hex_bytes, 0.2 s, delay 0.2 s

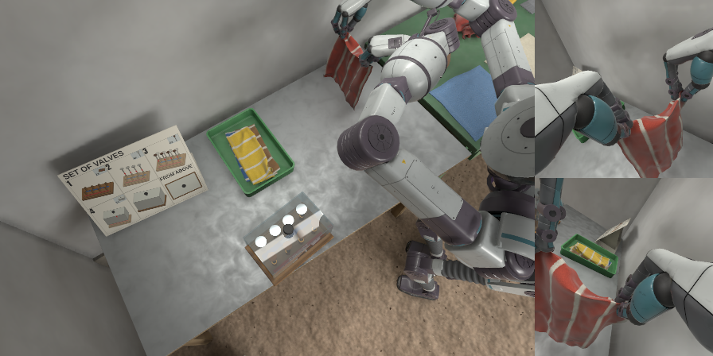R 220 976 1038, -20 98 -9, -89 -22 -40, 0, tips 20 46 153, 31 62 155, 5 61 154. L 289 950 881, -26 91 32, 97 26 4, 0, tips 20 -50 153, 30 -59 154, 5 -61 155. Base. Camera 1268, -6 91 42, 100 6 0

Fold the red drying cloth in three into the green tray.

800800800800800800FFF800800800800800800800800800800800800800800800FFF800800800800800800800800800800800800
